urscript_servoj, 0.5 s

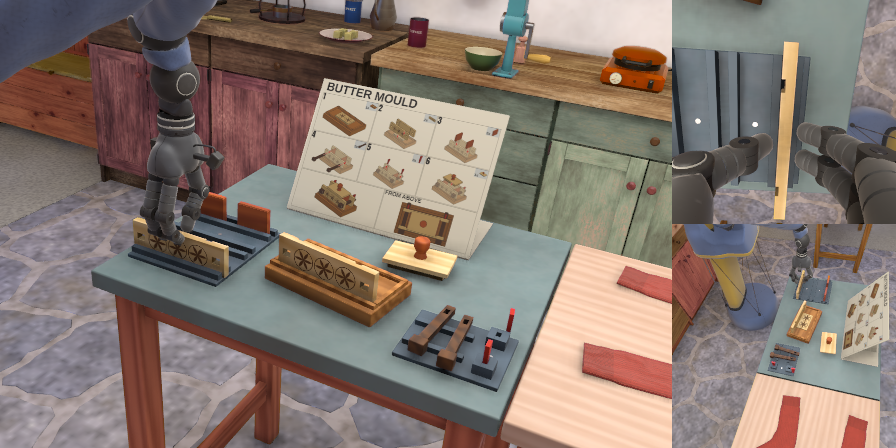R joints -27 126 17 132 -58 14 -22, 534 -430 77, -1 1 -100, -99 13 1, 23, tips 0 -23 176, 15 22 177, -15 23 177. Torso joints 573. Base. Camera -415 -999 652, 85 26 -45, 32 -95 7
servoj([-0.4669, 2.2009, 0.2988, 2.3086, -1.0130, 0.2497, -0.3895])
rq_move(217)
set_thumb([0.000, -0.023, 0.176])
set_index([0.015, 0.022, 0.177])
set_middle([-0.015, 0.023, 0.177])
set_torso([0.573])
set_base([0.000, 0.000, 0.0000])

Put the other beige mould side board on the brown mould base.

servoj([-0.5008, 2.1977, 0.2957, 2.3126, -0.9935, 0.2080, -0.3847])
rq_move(218)
set_thumb([0.000, -0.022, 0.176])
set_index([0.015, 0.021, 0.178])
set_middle([-0.015, 0.022, 0.178])
set_base([0.000, 0.000, -0.0001])
